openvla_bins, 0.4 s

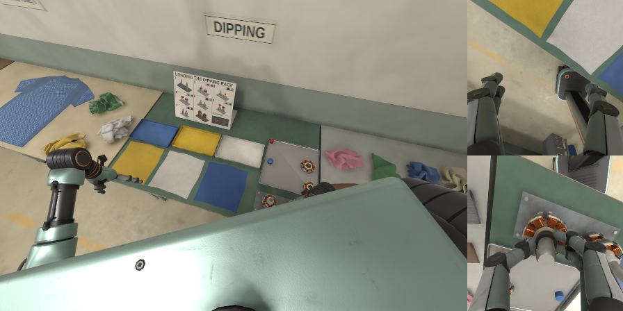R 304 249 745, 0 48 88, -99 10 -6, 25, tips 0 -21 145, 12 21 146, -12 21 146. L -478 126 662, 0 49 87, 97 -20 11, 126, tips 0 75 145, 12 -74 147, -12 -74 147. Base. Camera 874, 0 -48 -88

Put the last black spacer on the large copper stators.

128 128 129 128 128 128 20 128 128 128 128 128 128 128 128 128 128 128 128 128 128 128 255 128 128 128 128 128 128 128 128 128 128 128 128
